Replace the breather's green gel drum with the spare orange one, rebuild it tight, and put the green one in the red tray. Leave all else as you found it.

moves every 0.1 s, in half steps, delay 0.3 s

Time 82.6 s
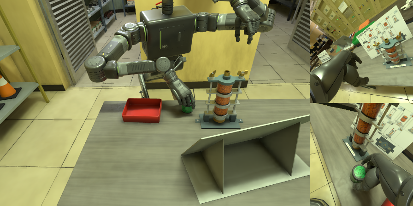C538 R528648435522597514554500416048t515503624i515590625m506543574r490540566l478539560e424601447 L588580453505599484469517593034t515486624i515420625m506457574r490460566l478461559e635579515

Rt500506500i500494500
Rt500511500i500488500
Rt500512500i500487500
Rt500511500i500488500
Rt499499500i500499500
Rt500504500i501495500m500500499r500500499l500500499
Rt500508499i501491499m501500497r500500497l501500497
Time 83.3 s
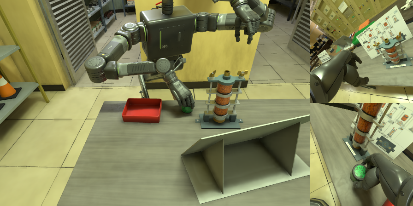C538 R528649435522597514554500416036t516512624i515581625m506543574r490540566l478539560e424602447 L588580453505599484469517593034t515486624i515420625m506457574r490460566l478461559e635579515

Rt501512499i501489499
R500486503t501511499m500500497r500500497
R498464501t501513499i501487499m500500497r500500497l501500497e499474496
R484440500m500500497
R456428501m500500497r500500497
R429430500m500500497r500500497l500500498
R409434498
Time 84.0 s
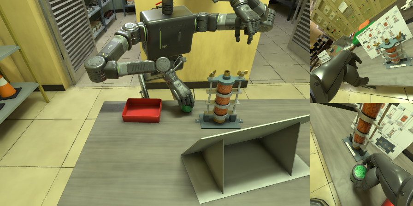C538 R528646435522597514554500416034t515512624i515580625m506544570r490540563l479539557e424600447 L588580453505599484469517593034t515486624i515420625m506457574r490460566l478461559e635579515

R401444497m500500497r500501497l500500498
R394452498
R391468498
R388484498m500501498r499501499l500501499
R388502498
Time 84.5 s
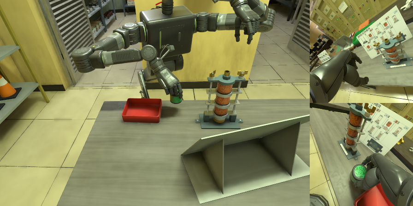C538 R511631434522597514554500416034t515512625i515579626m506544566r491540559l479539553e408591455 L588580453505599484469517593034t515486624i515420625m506457574r490460566l478461559e635579515

R388518498
R398524497r500501499l500501499
R418522499
R445514500
R474506501
